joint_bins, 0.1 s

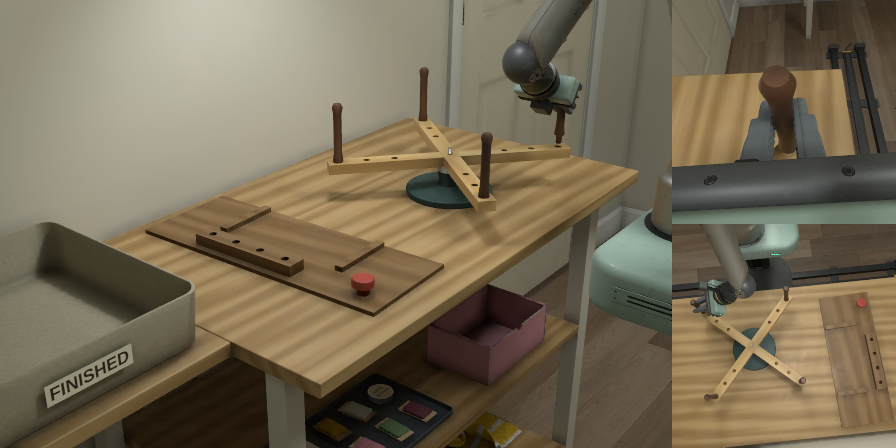R joints 29 16 34 138 102 -68 149, 385 -175 163, 6 -82 -56, -100 -6 0, 15. Torso joints 496. Base. Camera -408 1398 687, 60 -68 -41, -75 -66 -2

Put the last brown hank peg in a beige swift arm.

128 130 127 128 127 128 130 0 128 128 128 128
